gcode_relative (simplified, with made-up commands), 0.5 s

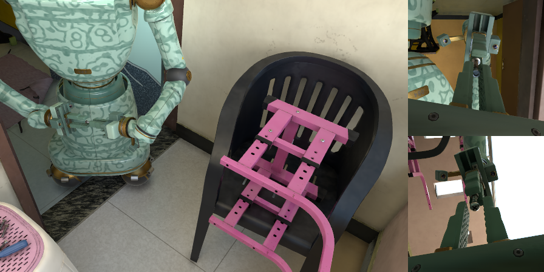R 338 16 612, 45 85 26, -28 -15 95, 20. L 356 54 622, -46 -85 -26, 82 -52 24, 9. Camera 1250 246 1389, -72 15 -67, 12 99 10

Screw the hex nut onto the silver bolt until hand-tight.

T1 G91 G1 X-0.6 Y0.3 Z0.5 A-27.3 B-52.3 C-3.7 S19.5
T2 G91 G1 X-0.5 Y-0.2 Z-0.1 A42.9 B41.9 C33.8 S6.1
